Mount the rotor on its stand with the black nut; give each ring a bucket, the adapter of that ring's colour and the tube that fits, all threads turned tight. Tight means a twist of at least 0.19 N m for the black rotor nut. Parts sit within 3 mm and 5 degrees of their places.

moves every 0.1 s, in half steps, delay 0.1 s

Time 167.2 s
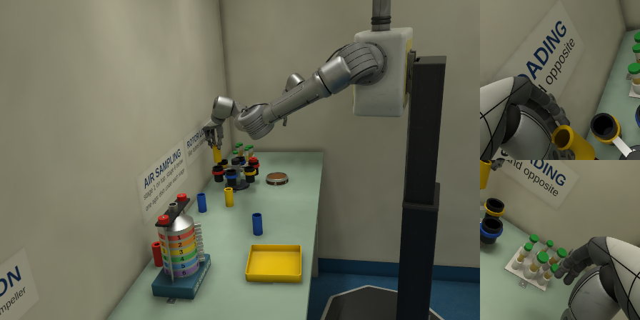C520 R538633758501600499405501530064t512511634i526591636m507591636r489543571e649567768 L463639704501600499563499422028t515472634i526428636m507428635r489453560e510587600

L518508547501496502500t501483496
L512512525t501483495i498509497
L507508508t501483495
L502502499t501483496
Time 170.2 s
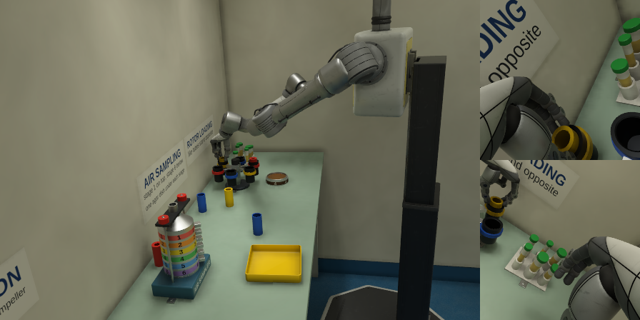C520 R538633758501600499405501530064t512511634i526591636m507591636r489543571e648567768 L468659716499600501565501424031t514475634i526427635m507427635r489453560e522592617

L503470496t500501500i500499500m500499500
L504458482t499504500i500494500m500494500r500500501
L506452458t499508500i500491500m500490500r500502505e466500443
L507464427t498510500i500489500m500488500e462510416
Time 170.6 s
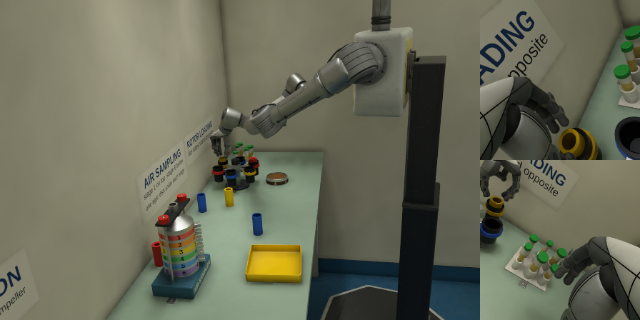C520 R538633758501600499405501530064t512511634i526591636m507591636r489543571e649567768 L468653714499600501565502424037t514477634i526423635m507423635r489453561e519591614

L511482405499498498500i500491500m500491500r500501506e470520402
L514498394r500501506e481526396
L514508391499498498500r500501505
L513514392499498498500r500502504
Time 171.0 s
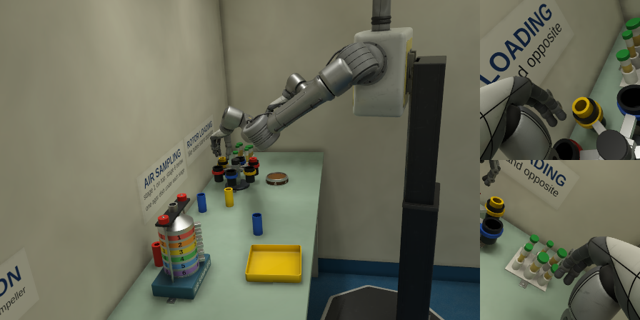C520 R538633757501600499405501530064t512511634i526591636m507591636r489543571e649567768 L470650695499600501566502425057t513486634i526413635m507413635r489455568e513596593

L513516392r500501502
L513516392499498498500
L513518392499496498500
L513522392e511506405
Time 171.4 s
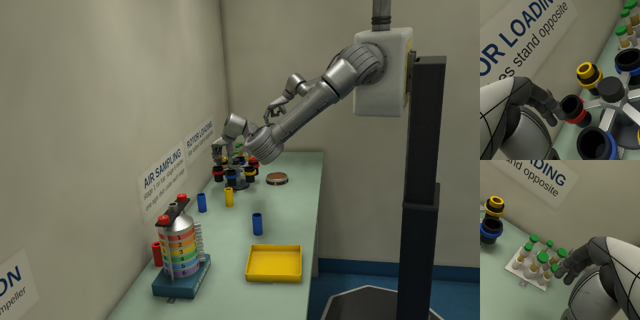C520 R538633758501600499405501530064t512511634i526591636m507591636r489543571e649567768 L472653674499600501567502426057t513486634i526413635m507412635r489457571e513601571

L512524395498498497500
L511530405498498497500
L510538421
L507540443
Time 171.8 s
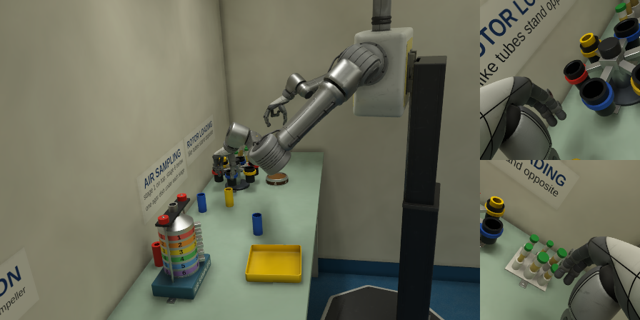C520 R538633757501600499405501530064t512511634i526591636m507591636r489543571e649567768 L474659653500600500568500427057t513486634i526413635m507412635r489457571e517602551

L503534469
L502524487
hold
hold
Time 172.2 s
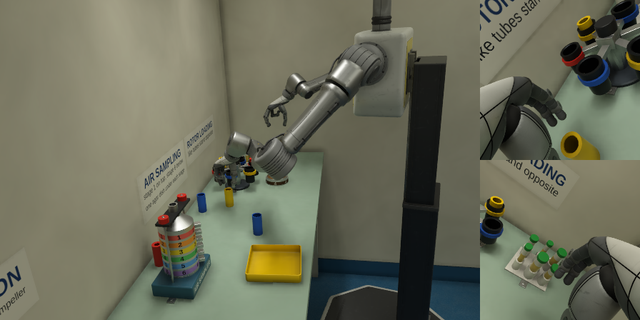C520 R538633758501600499405501530064t512511634i526591636m507591636r489543571e649567768 L475665648500600500568500427057t513486634i526413635m507412635r489457571e520605545

hold
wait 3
L500498500
hold
hold
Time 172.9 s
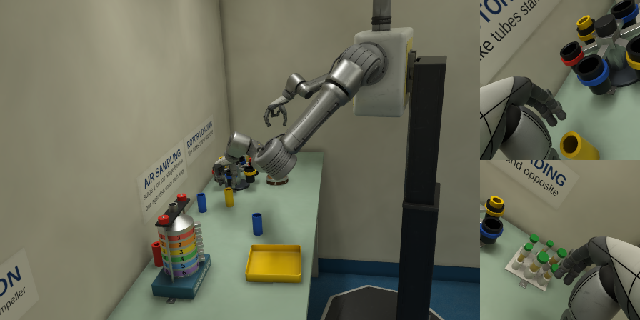C520 R538633758501600499405501530064t512511634i526591636m507591636r489543571e649567768 L475665648500600500568500427057t513486634i526413635m507412635r489457571e520605546

hold
L501514497t501496500i500504500m500504500
L501530497t501493500i500507500m500507500
L503532496t502490500i500510500m500510500
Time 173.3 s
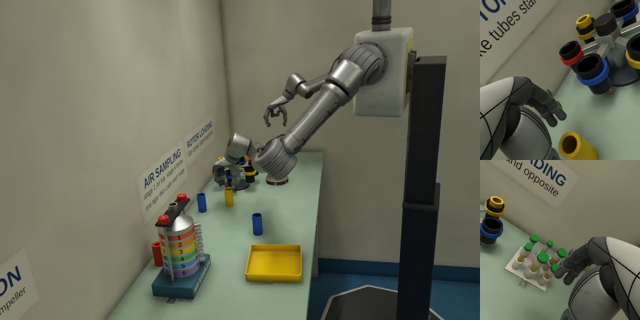C520 R538633758501600499405501530064t512511634i526591636m507591636r489543571e649567768 L475667648500600500568500427054t513484634i526415635m507414635r489457571e521605546

L503522496t502489500i500511500m500511500
L501510497t502490500i500511500m500511500
L501502497t501493500i500505500m500505500
Lt500501500i499500500m500501500
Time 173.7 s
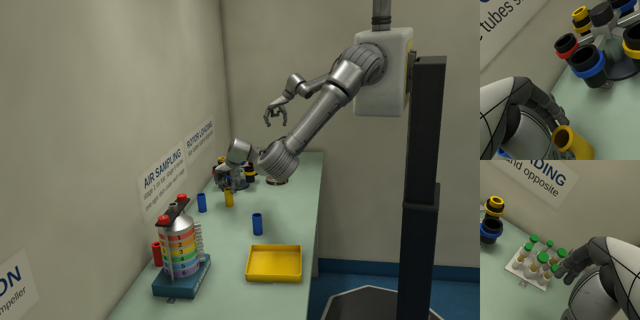C520 R538633758501600499405501530064t512511634i526591636m507591636r489543571e649567768 L475671648500600500568500427031t515474634i526427636m507426636r489457571e522607547

Lt500494498i499502499m499503498r500500499
Lt501487496i499506498m499507497r500500497
L502496499t501482496i499508498m499509497
L502482499t501484496r500500497
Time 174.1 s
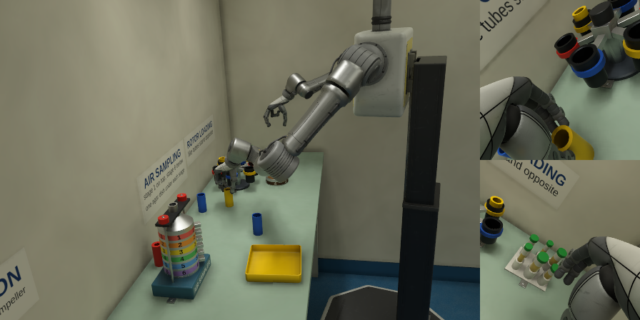C520 R538633758501600499405501530064t512511634i526591636m507591636r489543571e649567768 L475671648500600500568500427029t515473634i525428635m507427635r489457569e522607547

L502466499t501483496i499509498m500510497r500500497
L504444503t501483496r500500497
L509428508t501483496r500500497e474470499
L519416526500504500500t501483496r500499497
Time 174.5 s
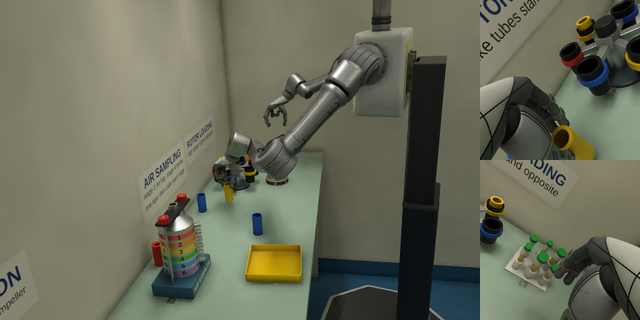C520 R538633758501600499405501530064t512511634i526591636m507591636r489543571e649567768 L475663649500600500568500427028t515472634i526429635m507427635r489457566e521605546

L528416542t501482496r500499497
L537424557500504500500t501482495r500499497
L544438567500506500500t501482495r500499498
L551448575500506500500t501482495r500499498
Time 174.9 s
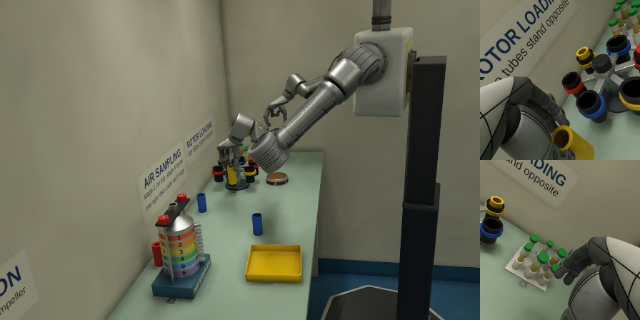C520 R538633757501600499405501530064t512511634i526591636m507591636r489543571e648567768 L481647658500600500566500425028t515472634i526429635m507427635r489455562e516600550

L552456576500504500500t501483496r500499499
L554464580500504500500t500483496r500498499e490498579
L553472578500506500500t500483496e492496580
L549486571t500482495e500502573
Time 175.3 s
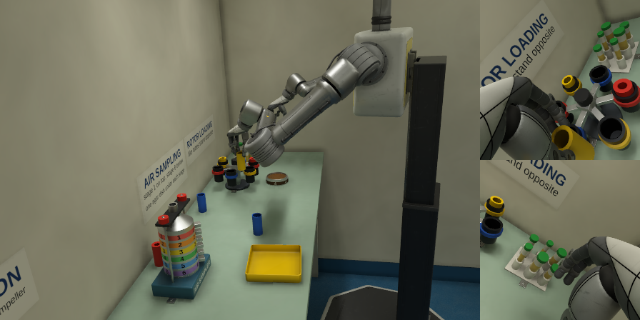C520 R538633758501600499405501530064t512511634i526591636m507591636r489543571e649567768 L492639675500600500564500423028t515473634i526429635m507427635r489453560e513600565

L540500558502504499500t500482495
L527514535t500482495
L513518515t500482495
L504514500t500483495
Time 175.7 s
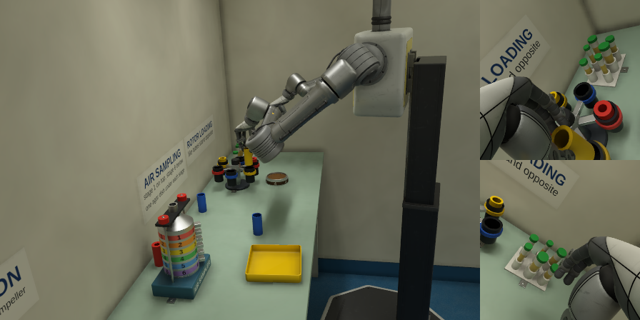C520 R538633758501600499405501530064t512511634i526591636m507591636r489543571e648567768 L499640686500600500562500421028t515472634i526429635m507427635r489453560e514602577

Lt500483495
Lt500483495
Lt500483496
L502500499t500483496
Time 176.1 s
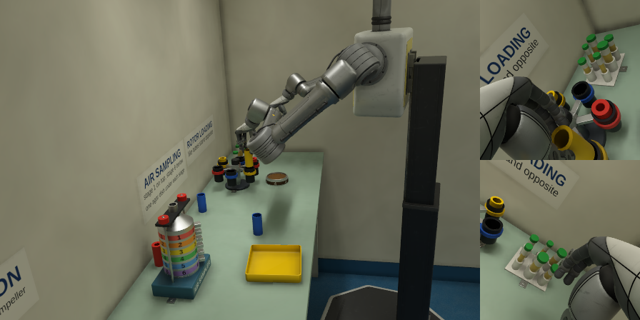C520 R538633757501600499405501530064t512511634i526591636m507591636r489543571e648567768 L499641686500600501562500421028t515473634i526429635m507428635r489453560e515603577

L501502497t500483496
L501506497t500482495
L500510496t500482495
L501514497t500482495
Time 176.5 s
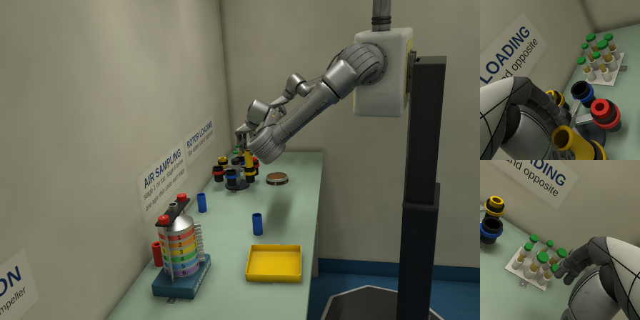C520 R538633758501600499405501530064t512511634i526591636m507591636r489543571e649567768 L499643686500600501562500421028t515473634i526429635m507428635r489453560e515603577

L501522497t500482496
L503528496t500483496
L503534496t500482495
L503538496t500482495
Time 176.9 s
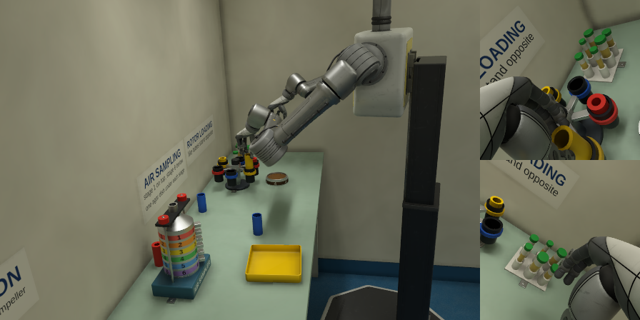C520 R538633758501600499405501530064t512511634i526591636m507591636r489543571e648567768 L499648686500600500562500421028t515473634i526429635m507428635r489453560e517605577

L503542498501500502500t500482495
L503542496t500483495
L503534498t499483495
L503526496t499483495e506504503
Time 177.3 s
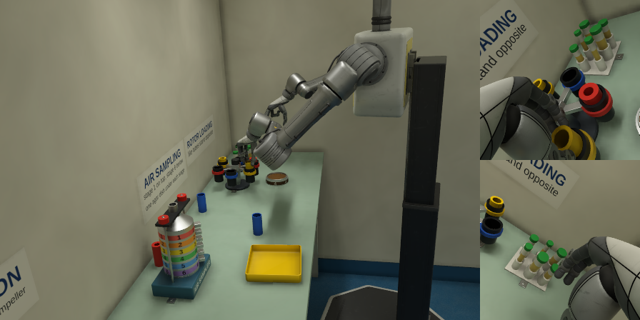C520 R538633758501600499405501530064t512511634i526591636m507591636r489543571e648567768 L499657686500600500562500421028t515473634i526429635m507428635r489453560e520608577

L503514496t499482496e502500503
Lt499482496e499498503
Lt499482495
Lt499482495
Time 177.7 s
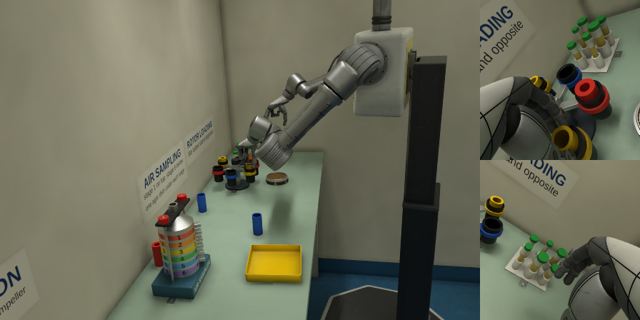C520 R538633758501600499405501530064t512511634i526591636m507591636r489543571e648567768 L500659686499600501562501421028t515473634i526429635m507428635r489453560e521609576

Lt499486497i499506499m500507498
Lt500495499i500502499m500502499
L501498497t500501500i500499500m500499500
L501496497
L500490496i500499500m500499500
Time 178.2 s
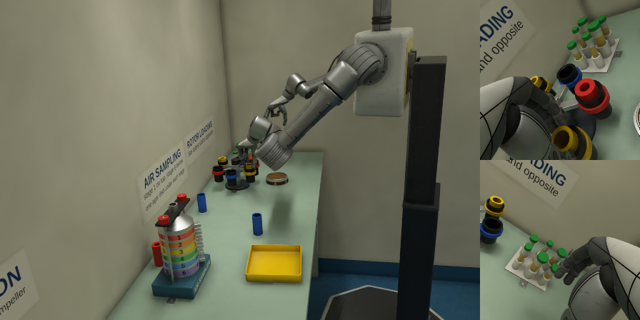C520 R538633758501600499405501530064t512511634i526591636m507591636r489543571e648567768 L500659686500600501562501421031t514475634i526428635m507427635r489453560e521609576

L498478497t500501500i500499500m500499500
L493466492t500502500i500497500m500497500
L474468474t499506500i500492500m500492500r500502503
L453478453500498500500t499508500i500489500m500490500r500503507
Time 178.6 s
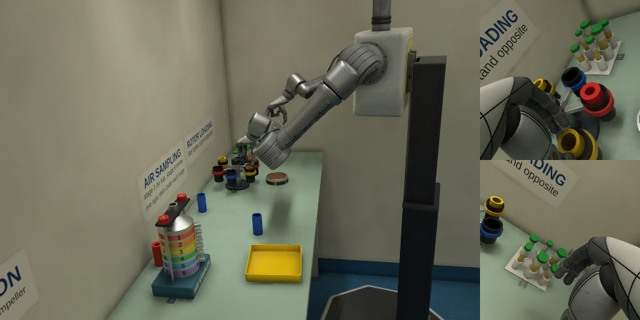C520 R538633758501600499405501530064t512511634i526591636m507591636r489543571e648567768 L498655685500600501562501421035t514476634i526426635m507424635r489453560e520608576

L433490439t498510500i500488500m500489500r500503507
L425498432t499506500r500501507e475472447
L423504429m500497500e477470447
L420504428500498500500r500500503e480470449
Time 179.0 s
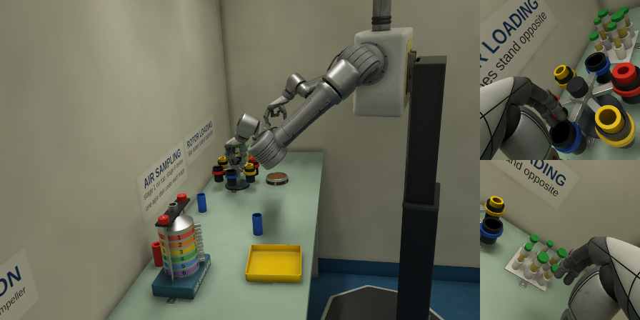C520 R538633757501600499405501530064t512511634i526591636m507591636r489543571e648567768 L485653673500600501563501422057t513486634i526413635m507412635r489456569e516604566

L420506428
L422506427
L423508429r500500501
L420508428500498500500
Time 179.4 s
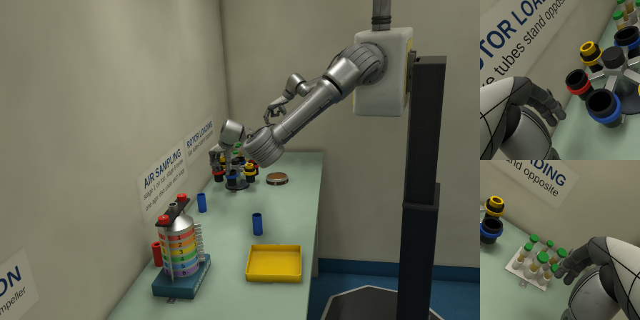C520 R538633758501600499405501530064t512511634i526591636m507591636r489543571e649567768 L468655658500600500563500422057t513486634i526413635m507412635r489456571e512598555

L421512430
L427518431
L437526441498498501500
L450532452
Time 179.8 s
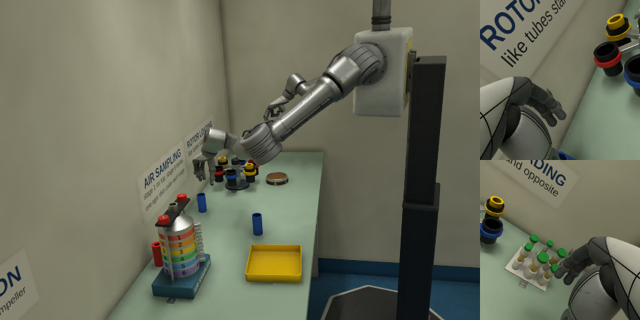C520 R538633758501600499405501530064t512511634i526591636m507591636r489543571e649567768 L452658644500600500564500423057t513486634i526413635m507412635r489456571e510593549

L470532471
L487528485
L499516494
hold
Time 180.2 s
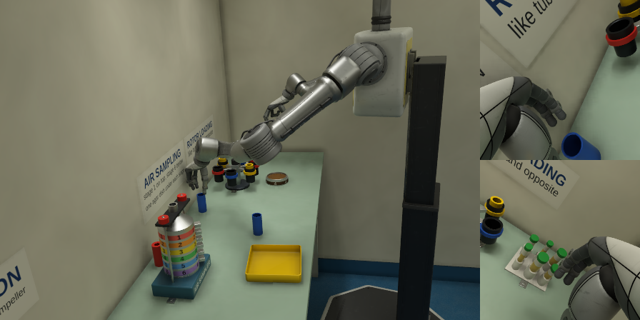C520 R538633757501600499405501530064t512511634i526591636m507591636r489543571e649567768 L446665639500600500564500423057t513486634i526413635m507412635r489456571e510593548

L502498499
hold
L502500499t500498500i500502500m500502500
L502514499502500499500t501495500i500505500m500505500
L504526500t501492500i500509500m500508500e501508513
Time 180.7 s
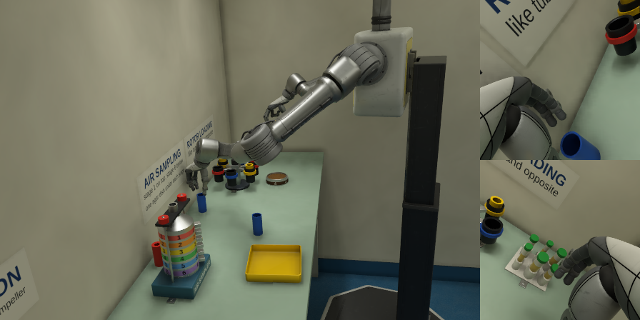C520 R538633757501600499405501530064t512511634i526591636m507591636r489543571e649567768 L446666639500600500564500423056t513485634i526413635m507413635r489456571e511593549

L503528498t502490500i500510500m500510500e502508515
L502518499t502489500i500511500m500511500e502508512
L502510499t501493500i500503500m500503500e501506511
Lt500496499i500502500m500502499r500500499e499502507
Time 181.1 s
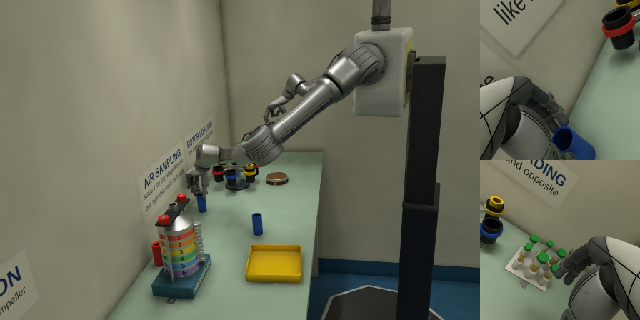C520 R538633757501600499405501530064t512511634i526591636m507591636r489543571e649567768 L446671640500600500564500423032t515474634i526426635m507425635r489456571e511595550

Lt500490497i499504499m500505498r500500497
Lt501484496i499509498m500509497
Lt501485496r500500497
L502496499t501484496i499509498m500509498r500500497
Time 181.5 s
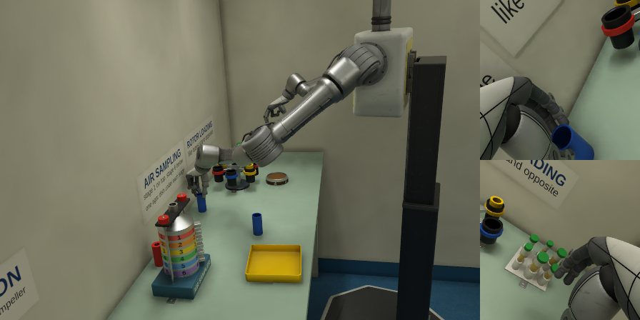C520 R538633758501600499405501530064t512511634i526591636m507591636r489543571e649567768 L446671640500600500564500423029t515471634i526426635m507426635r489456569e511595551

L503482498t501484496r500500497
L503464498t501484496r500500497
L508442507t501484496r500499497
L518426520500498500500t501483496r500499497
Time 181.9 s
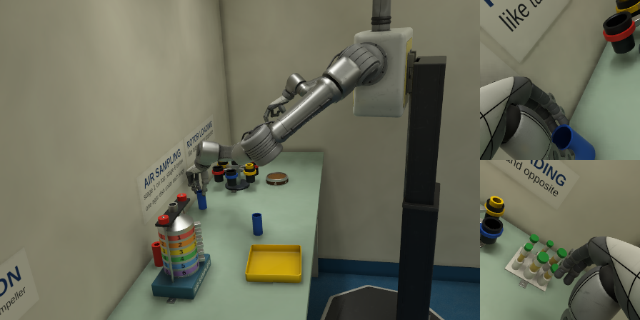C520 R538633758501600499405501530064t512511634i526591636m507591636r489543571e649567768 L447667640500600500564500423028t515472634i526427635m507427635r489456565e511594549

L531420538500496500500t501483496r500499497
R502498499 L544426553500494500500t501483496r500499497
L555436565500494500500t501483496m499509497
L561446571500496500500t501484495r500499499
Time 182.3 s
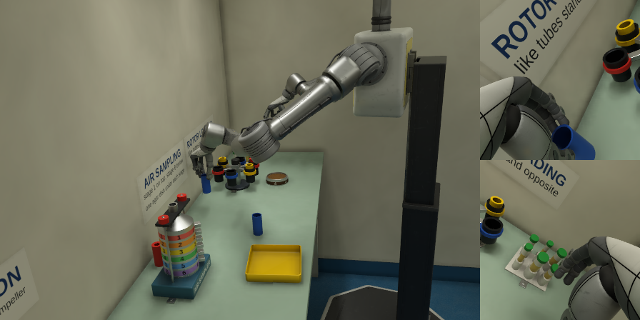C520 R538633757501600499405501530064t512511634i526591636m507591636r489543571e649567768 L453651649500600500567500426028t515471634i526427635m507427635r489455561e509591549

L563452575500496500500t501484495e491502553
L562456578500496500500t501484495e492500559
L564460577500496500500t500484496
L563464575500496500500t500484496
